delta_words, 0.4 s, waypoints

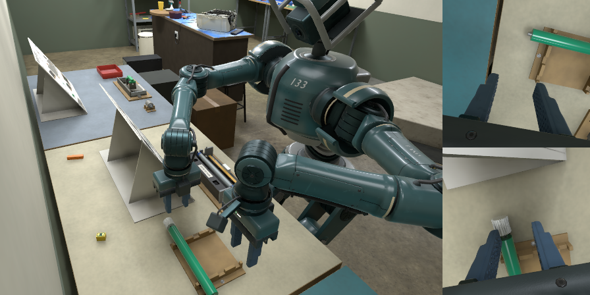R -90 572 623, -4 99 10, 85 -1 52, 39. L 70 489 411, -1 100 0, -52 -1 85, 44. Base. Camera 657, 3 53 85, 100 -5 0

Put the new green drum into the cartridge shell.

R left 20 down 16 near 12 tipaway 0 L right 0 tipaway 0 B500500500
